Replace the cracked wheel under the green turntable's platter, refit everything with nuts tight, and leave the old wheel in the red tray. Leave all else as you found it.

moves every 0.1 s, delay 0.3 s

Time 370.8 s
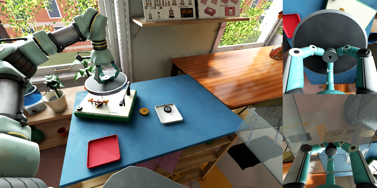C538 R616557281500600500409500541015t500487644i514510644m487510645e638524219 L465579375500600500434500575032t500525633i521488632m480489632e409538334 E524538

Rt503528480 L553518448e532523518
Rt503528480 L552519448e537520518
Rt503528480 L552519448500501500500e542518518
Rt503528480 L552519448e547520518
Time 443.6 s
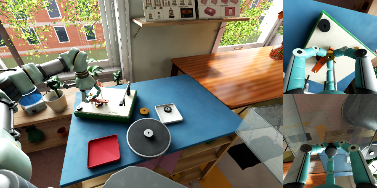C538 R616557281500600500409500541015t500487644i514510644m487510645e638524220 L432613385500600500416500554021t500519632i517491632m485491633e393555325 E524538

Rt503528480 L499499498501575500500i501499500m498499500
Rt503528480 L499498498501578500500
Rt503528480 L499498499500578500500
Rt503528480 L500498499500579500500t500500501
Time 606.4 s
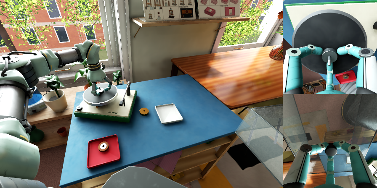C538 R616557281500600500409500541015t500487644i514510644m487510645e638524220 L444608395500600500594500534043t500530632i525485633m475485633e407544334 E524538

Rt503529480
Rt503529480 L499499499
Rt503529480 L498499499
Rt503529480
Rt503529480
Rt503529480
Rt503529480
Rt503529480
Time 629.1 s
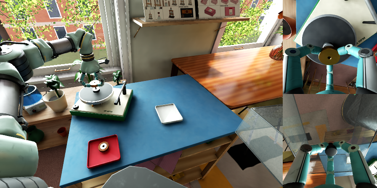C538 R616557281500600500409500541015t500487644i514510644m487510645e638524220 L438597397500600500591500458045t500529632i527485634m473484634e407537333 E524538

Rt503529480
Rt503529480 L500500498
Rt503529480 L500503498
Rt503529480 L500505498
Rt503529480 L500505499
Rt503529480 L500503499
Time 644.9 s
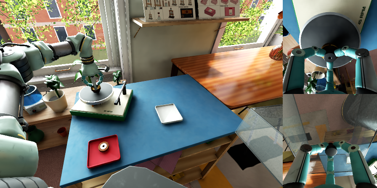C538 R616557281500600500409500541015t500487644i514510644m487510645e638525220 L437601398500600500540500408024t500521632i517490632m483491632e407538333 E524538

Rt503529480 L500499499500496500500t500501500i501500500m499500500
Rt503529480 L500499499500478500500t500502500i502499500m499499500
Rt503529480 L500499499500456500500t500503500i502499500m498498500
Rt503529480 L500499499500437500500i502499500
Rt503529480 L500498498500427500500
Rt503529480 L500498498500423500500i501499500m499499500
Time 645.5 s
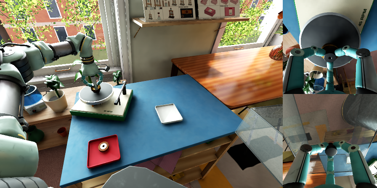C538 R616557281500600500409500541015t500487644i514510644m487510645e638525220 L437601398500600500554500416029t500523632i519490632m481489632e407539333 E524538

Rt503529480 L499498498500422500500i501499500e503502502
Rt503529480 L499498498500421500500m499500500
Rt503529480 L499498499500421500500
Rt503529480 L500498499500421500500
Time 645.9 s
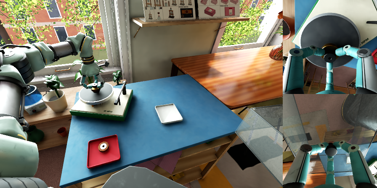C538 R616557281500600500409500541015t500487644i514510644m487510645e638525220 L437601398500600500597500477032t500525632i521488632m480488632e407540333 E524538

Rt503529480 L500499499500421500500
Rt503529480 L499499499500421500500t500500501
Rt503529480 L500499498500421500500
Rt503529480 L499499498500421500500
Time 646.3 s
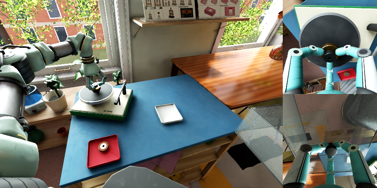C538 R616557281500600500409500541015t500487644i514510644m487510645e638524220 L437601398500600500588500547033t500525632i521488632m479488632e407540333 E524538

Rt503529480 L500498498500421500500
Rt503529480 L500498499501422500500
Rt503529480 L500498499500422500500
Rt503529480m546477448 L500498499500422500500
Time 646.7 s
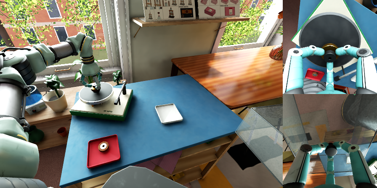C538 R616557281500600500409500541015t500487644i514510644m487510645e638524220 L437601398500600500525500597033t500525633i521488632m479488632e407542334 E524538

Rt503529480 L500498499500421500500
Rt503529479 L500499498500421500500
Rt503529479 L500499498500421500500
Rt503529479 L500499498500421500500
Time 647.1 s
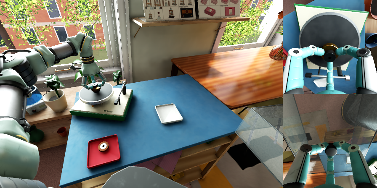C538 R616557281500600500409500541015t500487644i514510644m487510645e638524220 L437600398500600500439500579033t500525633i521488632m479488632e406544334 E524538

Rt503529479 L500498499500421500500
Rt503529479 L499498499500421500500
Rt503529479 L499498499500421500500
Rt503529479 L500498499500421500500
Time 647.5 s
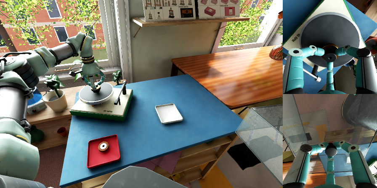C538 R616557281500600500409500541015t500487644i514510644m487510645e638524220 L437600398500600500402500519033t500525633i521488632m479488632e406546334 E524538

Rt503529479 L500499498500421500500e503504502
Rt503529479 L500498498501422500500
Rt503529479 L500499498500427500500t500496500i498501501m502501501
Rt503529479 L499498499500463500500t500495500i496502501m504502501
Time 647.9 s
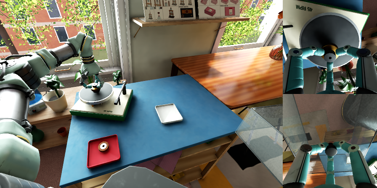C538 R616557281500600500409500541015t500487644i514510644m487510645e638524220 L437600398500600500426500433033t500525633i521488632m479488632e406548334 E524538

Rt503529479 L499499499500507499500t500495500i496502500m504502500
Rt503529479 L500498499501546500500t500501500i495503500m500500499
Rt503529479 L500498499501567500500t500500499i498501499m502501499
Rt503529479 L500499499500575500500t500497497i495503496m507504496
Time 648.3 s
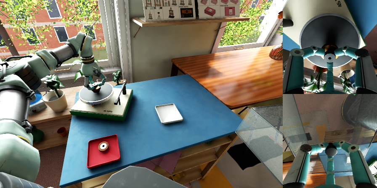C538 R616557281500600500409500541015t500487644i514510644m487510645e638524220 L437600398500600500471500404028t500521633i519489633m481489633e406549334 E524538

Rt503529479 L499499499500577500500t500493496i492505494m511506494
Rt503529479 L500498499500578500500t500492496i490506493m512506493
Rt503529479 L500498498500579500500
Rt503529479 L500498498500579500500
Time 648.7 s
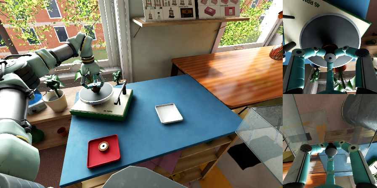C538 R616557281500600500409500541015t500487644i514510644m487510645e638524220 L437600398500600500414500449025t500521632i517491632m482490632e406547334 E524538

Rt503529479 L500498498500579500500
Rt503529479 L500498499500579500500
Rt503529479 L500498499501579500500
Rt503529479 L500498499501579500500
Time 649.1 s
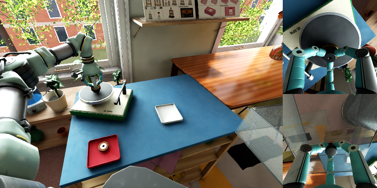C538 R616557281500600500409500541015t500487644i514510644m487510645e638524220 L437601398500600500404500529024t500521632i517491632m482490632e406545334 E524538

Rt503529479 L500498499501579500500
Rt503529479 L500498499500579500500
Rt503529479 L500498499500579500500
Rt503529479 L500498499500579500500
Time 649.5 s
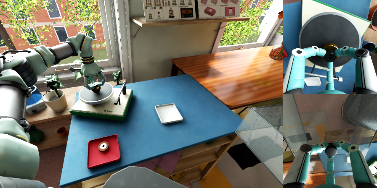C538 R616557281500600500409500541015t500487644i514510644m487510645e638524220 L437601398500600500447500585024t500521632i517491632m483490632e406544334 E524538

Rt503529480 L500498499500579500500
Rt503529479 L500498499500579500500
Rt503529479 L500498499501579500500
Rt503529479 L500498499501579500500
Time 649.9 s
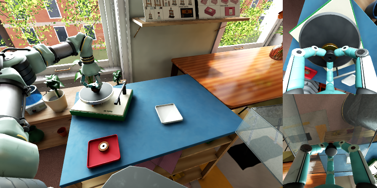C538 R616557281500600500409500541015t500487644i514510644m487510645e638524220 L437601398500600500536500593024t500520632i517491632m483490632e407542334 E524538

Rt503529480 L500498498501579500500
Rt503529479 L500498499500579500500
Rt503529479 L500498499500579500500
Rt503529479 L500498499500579500500
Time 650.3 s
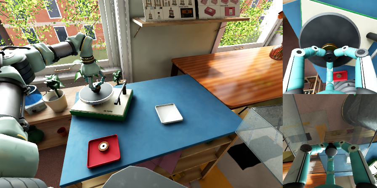C538 R616557281500600500409500541015t500487644i514510644m487510645e638524220 L437601398500600500588500547024t500520632i517490632m483490632e407541333 E524538

Rt503529480 L500498499500579500500
Rt503529479 L500498499501579500500
Rt503529479 L500498499501577500500
Rt503529479 L500498498501559500500
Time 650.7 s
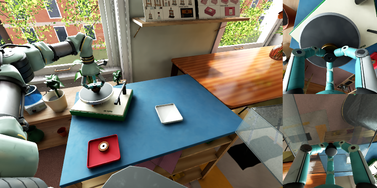C538 R616557281500600500409500541015t500487644i514510644m487510645e638524220 L437601398500600500591500458024t500520632i517490632m483490632e407539333 E524538

Rt503529480 L500498498500536500500
Rt503529480 Li490506493m510506494
Rt503529479 Lt500496498i493505496m506504497
Rt503529479
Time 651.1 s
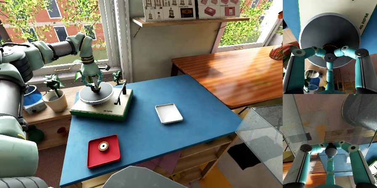C538 R616557281500600500409500541015t500487644i514510644m487510645e638524220 L437601398500600500548500412024t500520632i517490632m482490632e407538333 E524538

Rt503529479 Lt500496497
Rt503529480 Lt500496498i495504497m506503497
Rt503529480 Lt500499499i498502499m502501499
Rt503529479 L500498499500496500500t500501500i500499500m499500500
Rt503529479 L500498499500478500500t500502500i501499500m498499500
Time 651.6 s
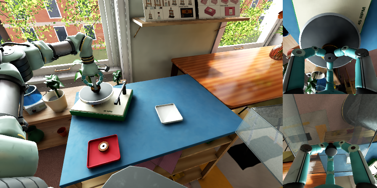C538 R616557281500600500409500541015t500487644i514510644m487510645e638524220 L437601398500600500540500408025t500521632i517490632m482490633e407538333 E524538

Rt503529479 L500498499500456500500t500503500i503499500m498499500
Rt503529480 L500498499500437500500t500503500m498499500
Rt503529480 L499499498500427500500i502499500
Rt503529479 L499499498500423500500
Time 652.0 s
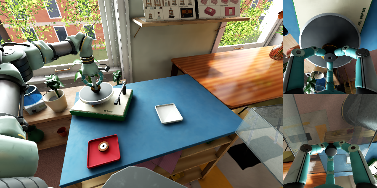C538 R616557281500600500409500541015t500487644i514510644m487510645e638524220 L437600398500600500544500410028t500522632i518489633m480489633e407538333 E524538

Rt503529479 L499499498500422500500i501499500e502503502
Rt503529480 L499499499500421500500
Rt503529480 L500499499500421500500m500499499
Rt503529479 L500498499500421500500
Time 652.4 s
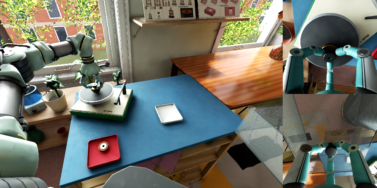C538 R616557281500600500409500541015t500487644i514510644m487510645e638524220 L437600398500600500595500468033t500525632i521489633m479488633e407539333 E524538

Rt503529479 L500498498500421500500m500499500
Rt503529479 L499498499500421500500
Rt503529480 L499499499500422500500
Rt503529480 L499499499500422500500
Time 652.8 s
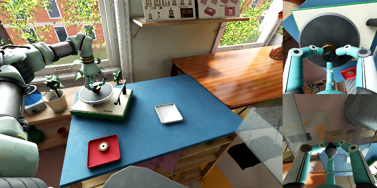C538 R616557281500600500409500541015t500487644i514510644m487510645e638524220 L437601398500600500592500538034t500525632i521488633m479488632e407540333 E524538

Rt503529479 L500499499500421500500
Rt503529479 L500498499500421500500
Rt503529480 L500499498500421500500
Rt503529480 L499498498500421500500
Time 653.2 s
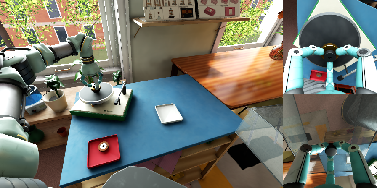C538 R616557281500600500409500541015t500487644i514510644m487510645e638524220 L437601398500600500535500593034t500525632i521488633m479487633e407542334 E524538

Rt503529479 L500498498500421500500
Rt503529479 L500498498500421500500
Rt503529480 L500499499500422500500
Rt503529480 L499499499500422500500
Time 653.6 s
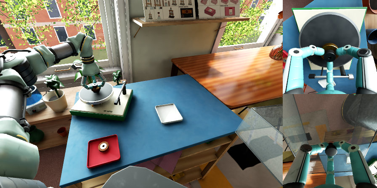C538 R616557281500600500409500541015t500487644i514510644m487510645e638524220 L437601398500600500456500590034t500525632i521488633m479487633e406544334 E524538

Rt503529479 L499499499500421500500e503504502
Rt503529479 L499499499500421500500
Rt503529480 L500499498500421500500
Rt503529480 L500498499500421500500
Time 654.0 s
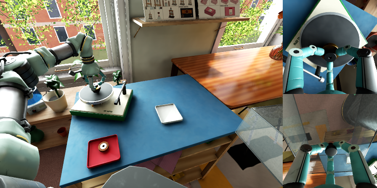C538 R616557281500600500409500541015t500487644i514510644m487510645e638524220 L437601398500600500404500529034t500525632i521488633m479487633e406546334 E524538

Rt503529479 L500498499500421500500
Rt503529479 L500498499500421500500
Rt503529480 L500499499500426500500t500496500i496502500m503502500
Rt503529480 L499499498501463500500t500495500i495503500m504503500
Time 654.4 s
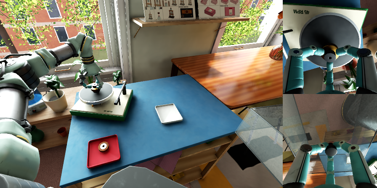C538 R616557281500600500409500541015t500487644i514510644m487510645e638524220 L437601398500600500414500450034t500525632i521488633m479487633e406547334 E524538

Rt503529479 L499499498501507500500t500495500i495503500m504503500
Rt503529479 L499498498501546500500t500501500i495503500m500501500
Rt503529480 L500499499500567500500t500500499i497502498m503502498
Rt503529480 L500499499500575500500t500497497i493504495m507504495
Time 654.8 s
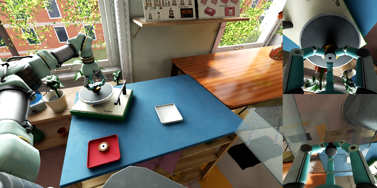C538 R616557281500600500409500541015t500487644i514510644m487510645e638524220 L437601398500600500471500404029t500522632i519489633m480489633e406550334 E524538

Rt503529479 L499499499500578500500t500493496i490506492m512506493
Rt503529479 L499498499500579500500t500493496m512506493
Rt503529480 L499498499500579500500m511505494
Rt503529480 L499498499500579500500m510505494
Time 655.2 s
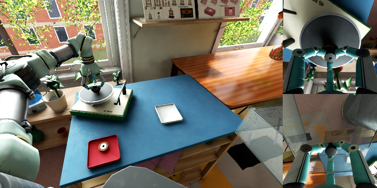C538 R616557281500600500409500541015t500487644i514510644m487510645e638524220 L437601398500600500419500441025t500522632i517491633m481490632e406548334 E524538

Rt503529479 L499498499500579500500
Rt503529479 L500498499501579500500
Rt503529480 L500498499501579500500
Rt503529480 L500497499501579500500
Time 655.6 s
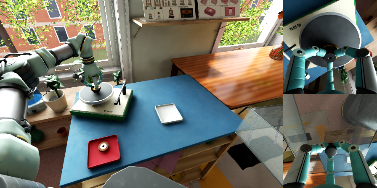C538 R616557281500600500409500541015t500487644i514510644m487510645e638524220 L437601398500600500400500509025t500521631i517491632m482490632e406546334 E524538

Rt503529479 L500498499500579500500
Rt503529479 L500498499500579500500
Rt503529480 L500498499500579500500
Rt503529480 L500498499500579500500
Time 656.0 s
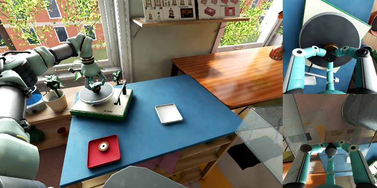C538 R616557281500600500409500541015t500487644i514510644m487510645e638524220 L437601398500600500447500585025t500521631i517491632m482490632e406544334 E524538

Rt503529480 L500497499500579500500
Rt503529479 L500497499500579500500
Rt503529479 L500498499501579500500
Rt503529480 L500498499501579500500
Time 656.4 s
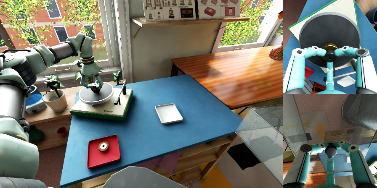C538 R616557281500600500409500541015t500487644i514510644m487510645e638524220 L437601398500600500526500597025t500521631i517491632m482490632e407542334 E524538

Rt503529480 L500498499501579500500
Rt503529480 L500498499500579500500
Rt503529479 L500498498500579500500
Rt503529479 L500497498500579500500
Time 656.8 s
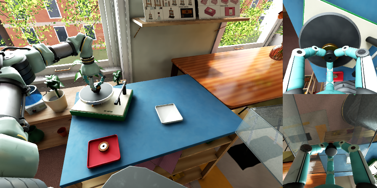C538 R616557281500600500409500541015t500487644i514510644m487510645e638524220 L437601398500600500583500556025t500521631i517491632m482490632e407541333 E524538

Rt503529480 L500497498500579500500
Rt503529480 L500497498500579500500
Rt503529480 L500498498500577500500t500494497i490506493
Rt503529479 L500497498501559500500
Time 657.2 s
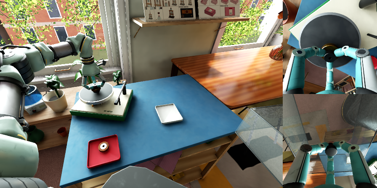C538 R616557281500600500409500541015t500487644i514510644m487510645e638524220 L437601398500600500597500477024t500521631i517491632m482490632e407540333 E524538

Rt503529479
Rt503529480
Rt503529480 L500498498500506500500t500497499i493505495m507503496
Rt503529480
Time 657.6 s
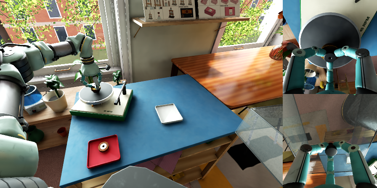C538 R616557281500600500409500541015t500487644i514510644m487510645e638524219 L437601398500600500548500412024t500521631i517491632m482490632e407538333 E524538

Rt503529479 Lt500496498i492505495m507504496
Rt503529479 Lt500495498i491505494m508505496
Rt503529480 Lt500496498i492505495m507504496
Rt503529480 L500498498500499500500t500498499i497502498m503502498
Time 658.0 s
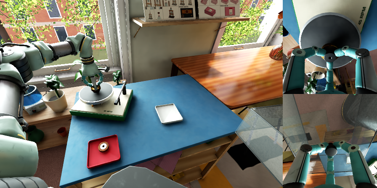C538 R615557281500600500409500541015t500487644i514510644m487510645e638524219 L437601398500600500540500408025t500521632i517491632m482490632e407538333 E524538

Rt503529480 L500498498500495500500t500501500i501500500m499500500
Rt503529479 L500498498500477500500t500502500i502499500m498499500
Rt503529480 L500498498500456500500t500504500i502499500m497499500
Rt503529480 L500498499500437500500t500503500e504502503
Rt503529480 L499499499500427500500t500501500m499499500
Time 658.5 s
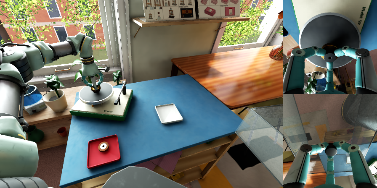C538 R616557281500600500409500541015t500487644i514510644m487510645e638524220 L437601398500600500540500409026t500522632i518490633m482489632e407538333 E524538

Rt503529479 L499498499500423500500
Rt503529480 L499498499500422500500
Rt503529480 L500498498500422500500i502499500
Rt503529480 L499499499500422500500i501498500
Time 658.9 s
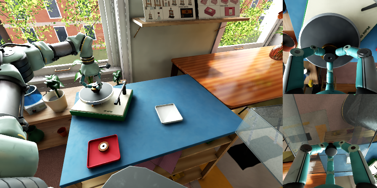C538 R616557281500600500409500541015t500487644i514510644m487510645e638524220 L437601398500600500581500441032t500525632i520490633m479488632e407539333 E524538

Rt503529479 L500499499500421500500
Rt503529480 L499499499500421500500t500500501
Rt503529480 L499498499500421500500m499500500
Rt503529480 L499499498500421500500
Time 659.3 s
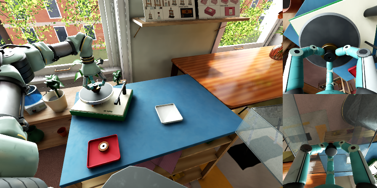C538 R616557281500600500409500541015t500487644i514510644m487510645e638524220 L437601398500600500598500518033t500524632i521489633m479488632e407540333 E524538

Rt503529480 L500499498500421500500
Rt503529480 L500499498500421500500
Rt503529480 L500498499500421500500
Rt503529480 L500498499500421500500
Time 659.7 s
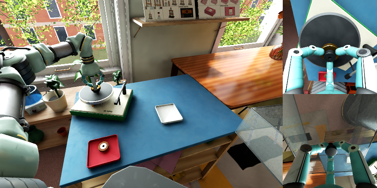C538 R616557281500600500409500541015t500487644i514510644m487510645e638524220 L437601398500600500554500584033t500525633i521488633m479488633e407542333 E524538

Rt503529480 L500498499500422500500e503504502
Rt503529480 L500499499500422500500
Rt503529480 L500499498500421500500
Rt503529480 L499499498500421500500
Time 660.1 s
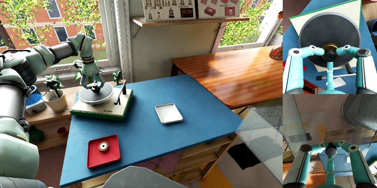C538 R616557281500600500409500541015t500487644i514510644m487510645e638524220 L437601398500600500465500594034t500525633i521488633m478488633e406544334 E524538

Rt503529480 L499499498500421500500
Rt503529480 L499499499500421500500
Rt503529480 L500498499500421499500
Rt503529480 L500498499500421500500
